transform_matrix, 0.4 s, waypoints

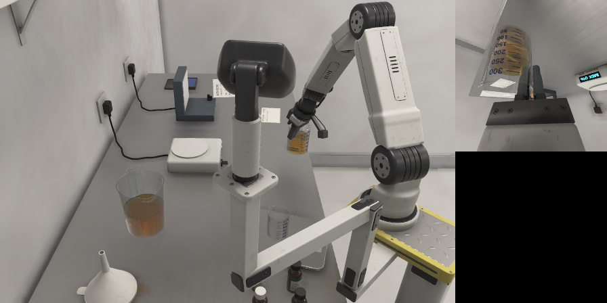R 540 -188 74, 34 0 -94, -2 100 -1, 6. Camera -165 766 754, 62 -58 -54, -69 -73 -1
matrix: -0.940 -0.024 0.341 0.540 -0.025 1.000 0.001 -0.188 -0.341 -0.008 -0.940 0.074; gripper: 0.006

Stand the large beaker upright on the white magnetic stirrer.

matrix: -0.939 -0.021 0.342 0.539 -0.020 1.000 0.008 -0.187 -0.342 0.000 -0.940 0.081; gripper: 0.000
